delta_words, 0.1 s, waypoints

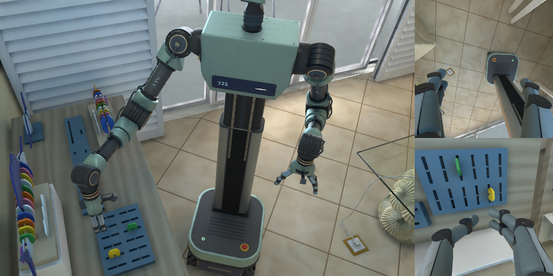R -357 1205 718, 7 98 -19, 31 -21 -93, 17, tips 0 -18 146, 12 16 147, -12 16 147. L 377 1157 876, 0 100 0, -98 0 20, 126, tips 0 75 145, 12 -74 147, -12 -74 147. Base. Camera 1375, 2 72 70, 100 -3 0

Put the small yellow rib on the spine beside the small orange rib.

R away 3 ccw 1 close 1t500500500i500500500m500500500 L away 1 tipaway 0 B513510526
